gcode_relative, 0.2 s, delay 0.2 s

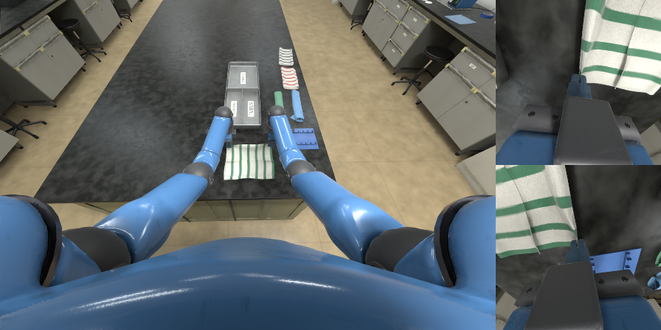R 665 -126 826, 2 0 -100, 100 1 2, 3. L 657 105 826, 2 0 -100, -100 0 -2, 3. Base. Head 0 60. Camera 97 0 1569, 50 0 -87, 0 -100 0

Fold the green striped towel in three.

T1 G91 G1 X-20.4 Y0.0 Z14.5 A0.0 B-2.7 C0.0 S1.3
T2 G91 G1 X-19.9 Y-0.1 Z14.1 A-0.1 B-2.4 C0.0 S1.9
